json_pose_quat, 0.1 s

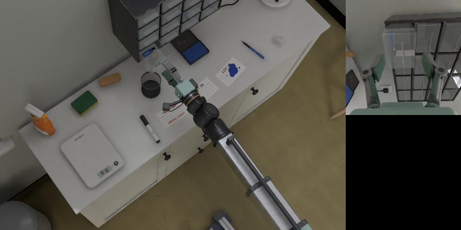R 1048 -76 295, 100 0 0, 0 0 100, 71. Camera 533 385 1693, 24 -25 -94, -62 -79 5
{"arm": {"position": [1.048, -0.076, 0.295], "rotation": [0.499, 0.500, 0.500, 0.500], "gripper": 0.071}}

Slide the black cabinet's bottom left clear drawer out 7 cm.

{"arm": {"position": [0.996, -0.076, 0.296], "gripper": 0.096}}
